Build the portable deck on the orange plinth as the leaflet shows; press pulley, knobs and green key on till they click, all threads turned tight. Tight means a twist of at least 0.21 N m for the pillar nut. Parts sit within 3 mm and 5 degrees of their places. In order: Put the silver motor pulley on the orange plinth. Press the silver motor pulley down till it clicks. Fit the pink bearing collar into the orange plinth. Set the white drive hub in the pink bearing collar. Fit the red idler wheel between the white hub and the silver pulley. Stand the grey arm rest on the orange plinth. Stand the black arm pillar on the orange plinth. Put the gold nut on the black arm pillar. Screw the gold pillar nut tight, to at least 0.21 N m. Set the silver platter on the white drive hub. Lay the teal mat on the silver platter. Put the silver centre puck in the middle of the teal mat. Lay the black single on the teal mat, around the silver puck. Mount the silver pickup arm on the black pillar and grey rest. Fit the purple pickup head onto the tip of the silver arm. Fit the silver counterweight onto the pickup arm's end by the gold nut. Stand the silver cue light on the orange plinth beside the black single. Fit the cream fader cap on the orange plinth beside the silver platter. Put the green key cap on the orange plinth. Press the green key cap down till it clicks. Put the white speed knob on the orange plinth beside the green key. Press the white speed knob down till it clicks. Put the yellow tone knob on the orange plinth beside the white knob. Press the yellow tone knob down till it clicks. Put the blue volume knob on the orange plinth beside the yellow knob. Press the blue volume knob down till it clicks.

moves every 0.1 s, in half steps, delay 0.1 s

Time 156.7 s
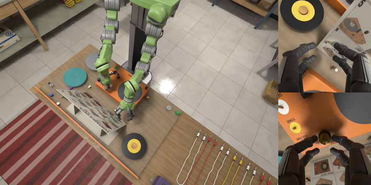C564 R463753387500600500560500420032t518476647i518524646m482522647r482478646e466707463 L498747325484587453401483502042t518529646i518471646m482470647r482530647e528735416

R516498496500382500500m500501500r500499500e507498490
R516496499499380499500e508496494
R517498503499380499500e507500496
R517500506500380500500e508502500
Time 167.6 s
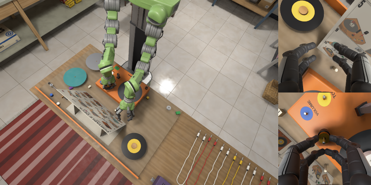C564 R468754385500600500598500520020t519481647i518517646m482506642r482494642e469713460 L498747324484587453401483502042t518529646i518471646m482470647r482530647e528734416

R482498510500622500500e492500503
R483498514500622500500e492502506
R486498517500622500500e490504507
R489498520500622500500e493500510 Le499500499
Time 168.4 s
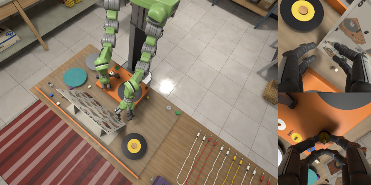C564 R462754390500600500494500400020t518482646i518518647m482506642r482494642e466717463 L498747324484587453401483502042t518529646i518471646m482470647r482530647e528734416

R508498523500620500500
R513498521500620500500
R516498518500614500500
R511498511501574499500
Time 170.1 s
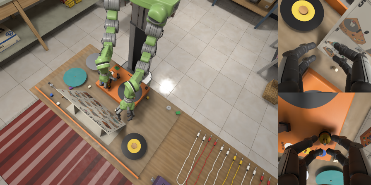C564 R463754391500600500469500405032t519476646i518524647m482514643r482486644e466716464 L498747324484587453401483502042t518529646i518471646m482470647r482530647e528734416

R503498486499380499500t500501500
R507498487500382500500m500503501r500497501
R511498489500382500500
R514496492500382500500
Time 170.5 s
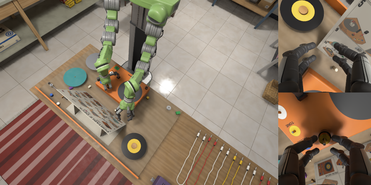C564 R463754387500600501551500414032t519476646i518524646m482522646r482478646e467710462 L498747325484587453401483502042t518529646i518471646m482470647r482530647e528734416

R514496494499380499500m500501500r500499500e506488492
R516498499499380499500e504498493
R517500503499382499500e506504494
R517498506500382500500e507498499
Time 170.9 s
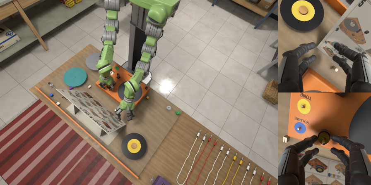C564 R466754385500600501598500481032t519476646i518524646m482523646r482477646e468707461 L498747325484587453401483502042t518529646i518471646m482470647r482530647e528734416

R518498510499380501500e507500501
R516498513500380500500e510504504
R513498516500380500500e506504508 Le500502497
R510500518500382500500e506506508
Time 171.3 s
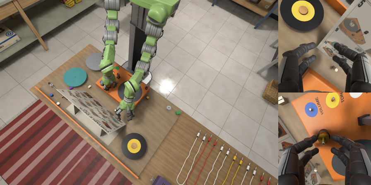C564 R470754386500600500579500561032t519476646i518524646m482524646r482476646e470707462 L498747325484587453401483502042t518529646i518471646m482470647r482530647e528734416

R507498518500380500500e506508511
R504498521500380500500e501506513 Le500502497
R501498521500380500500e500506511
R497498523500382500500e497504514 Le499502496
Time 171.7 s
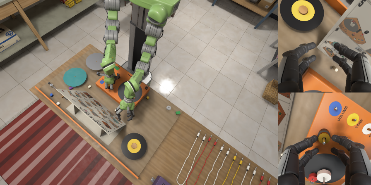C564 R471754390500600500497500600032t519476646i518524646m482524646r482476646e471709466 L498747325484587453401483502042t518529646i518471646m482470647r482530647e528734416

R492498520500382500500e496506510
R487498518501380499500e494502508
R486500514501380499500e490502504
R484498513500380500500e492496506 Le499500499
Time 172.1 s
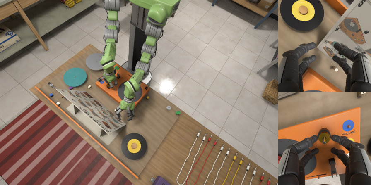C564 R470754393500600500423500564032t519476646i518524646m482524646r482476646e470710469 L498747325484587453401483502042t518529646i518471646m482470647r482530647e528734416

R484498510500388500500e492500503
R489498506500428500500e494502497
R494498503500470500500
hold
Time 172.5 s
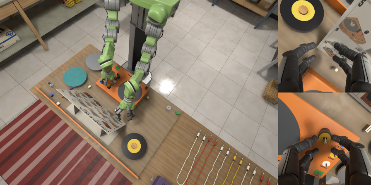C564 R467754394500600500400500506032t519476646i518524646m482524646r482476646e468710469 L498747325484587453401483502042t518529646i518471646m482470647r482530647e528735416

hold
R501500504500504500500t500502500i500498500m500498500r500503500
R501500504500506500500t500505500i500492500m500495500r500505500
R501498504500512500500i500491500
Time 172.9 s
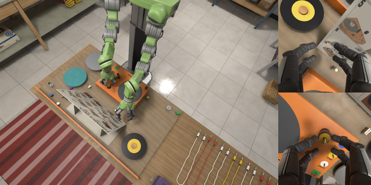C564 R467754394500600500400500506032t519477646i518524646m482523646r482477646e469710469 L498747325484587453401483502042t518529646i518471646m482470647r482530647e528735416

R503498503500526500500t500505500i500496500m500495500r500505500
R510498501500562500500t500499500i500502500m500495500r500505500 Le501492504
R516498499500596500500t500503499i500495498m500497499r500503499
R516498496499614501500t500508497i500486495m500490496r500510496e507514484
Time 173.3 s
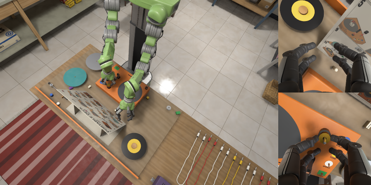C564 R468754394500600500404500527024t519480647i518521647m482518646r482483647e469711469 L498747325484587453401483502042t518529646i518471646m482470647r482530647e528734416

R513500493499618501500t500514495i500478492m500484493r500516493e506506486
R511500489500618500500t500515495i500478492m500484493r500516493e504502482 Le499500496
R508498486500618500500e501496482
R503498486500618500500t500515494m500493497r500507497e501500479 Le499498499
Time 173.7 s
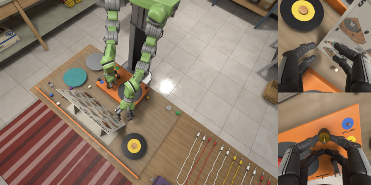C564 R471754392500600500454500589021t518481646i518518646m482506642r482494642e470713466 L498747324484587453401483502042t518529646i518471646m482470647r482530647e528734416

R500500486499618501500e499500482 Le499496499
R496500487499618501500
R493498490499610499500e494498483
R494498494499572499500
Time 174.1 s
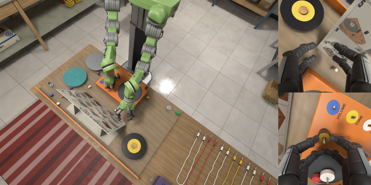C564 R471754388499600500535500594021t518481646i518518646m482506642r482494642e471713462 L498747324484587453401483502042t518529646i518471646m482470647r482530647e528734416

R497498500500530500500
hold
R500500506
R500498506499504499500
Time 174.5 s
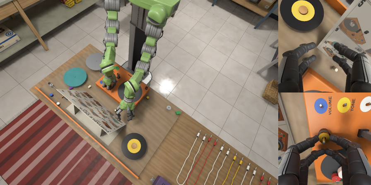C564 R470754386500600501563500578021t518481646i518518646m482506642r482494642e470712461 L498747325484587453401483502042t518529646i518471646m482470647r482530647e528734416

R497498503499524499500
R494500500500544500500
R494500500500556500500
R492498500500560500500
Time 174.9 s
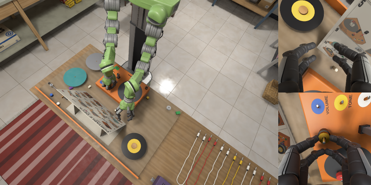C564 R470754386500600500574500567021t518481646i518518646m482506642r482494642e470713460 L498747324484587453401483502042t518529646i518471646m482470647r482530647e528734416

R492498503500560500500e493500493
R492500503500560500500e496498496
R492498503500560500500e496496496
R492498506500560500500e494498497
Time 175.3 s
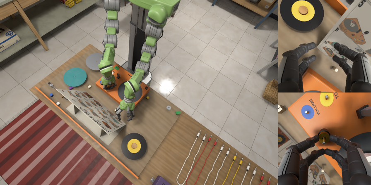C564 R468754385500600500595500531021t518481646i518518646m482506642r482494642e469714459 L498747324484587453401483502042t518529646i518471646m482470647r482530647e528733416

R492498506500560500500e494498497
R492498506500560500500e494500497
R492498508500560500500e493500499
R492498508500560500500e494502500
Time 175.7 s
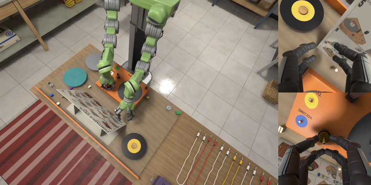C564 R466754385500600500599500490021t518481646i518518646m482506642r482494642e468713459 L498747324484587453401483502042t518529646i518471646m482470647r482530647e528734416

R493498510500560500500e494502500
R493498510500560500500e497502500
R494498511500560500500e493500501
R494498511500558500500e494500503
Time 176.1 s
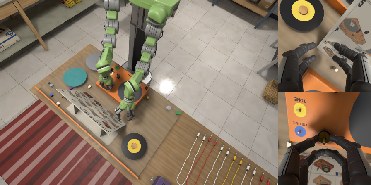C564 R464754385500600500587500450021t518481646i518518646m482506642r482494642e467714460 L498747324484587453401483502042t518529646i518471646m482470647r482530647e528733416

R496498513500558500500e494498506 Le499500499
R497498514500560500500e496498507 Le499502496
R497498514500560500500e496498507 Le499502496
R497500514500560500500
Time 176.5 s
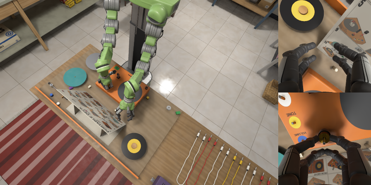C564 R463754387500600500559500419021t518481646i518518646m482506642r482494642e467714461 L498747324484587453401483502042t518529646i518471646m482470647r482530647e528734417

R499498516500560500500
R500498514500560500500
R501498516499558499500
R503498514499558499500
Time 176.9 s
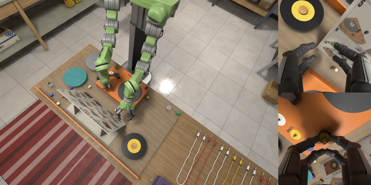C564 R462754388499600500521500402021t518482646i518518647m482506642r482494642e466716462 L498747324484587453401483502042t518529646i518471646m482470647r482530647e528734416

R503498514501560499500
R504498513501556499500
R504498510500536500500
hold
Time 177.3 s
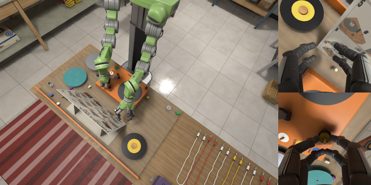C564 R462754390500600500477500403021t518482646i518519647m482506642r482494642e466719463 L498747325484587453401483502042t518529646i518471646m482470647r482530647e528734416

hold
Rt501518493i499474489m500489495r500511495
Rt501527487i499462479m500477486r500523486
Rt501531483i499456473m500471481r500529481
Rt501532482i499455472m500471480r500529480
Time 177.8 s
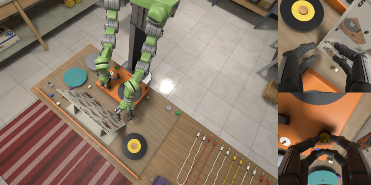C564 R462754391500600500474500403020t518482646i518519647m482505642r482495642e466719463 L498747325484587453401483502042t518529646i518471646m482470647r482530647e528734416

Ri499455471m500471480r500529480
Ri499455471
Ri499455471
R504498504500504500500i499455471
R506498506500514500500i499455471
R504498507501524499500i499455471
